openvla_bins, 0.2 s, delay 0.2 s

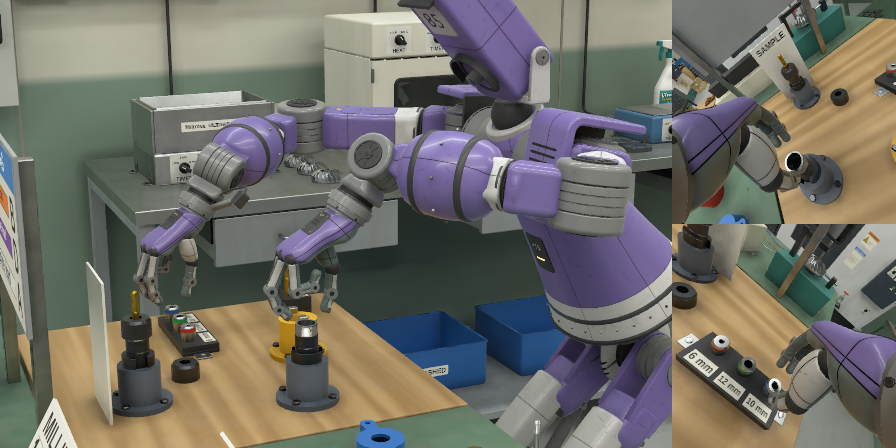R -273 114 1849, 1 97 25, -85 14 -50, 35, tips 15 22 124, 24 72 126, 6 72 125, -10 40 66. L -42 114 1546, 1 97 25, 93 -10 35, 44, tips 15 -18 124, 24 -76 125, 6 -76 125, -10 -40 67. Base. Camera 636, -1 -97 -25

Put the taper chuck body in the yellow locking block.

129 135 130 128 128 128 63 128 131 128 128 126 128 128 125 128 128 128 128 128 140 131 129 129 129 102 128 125 128 128 131 128 128 131 128 128 128 128 128 128 128
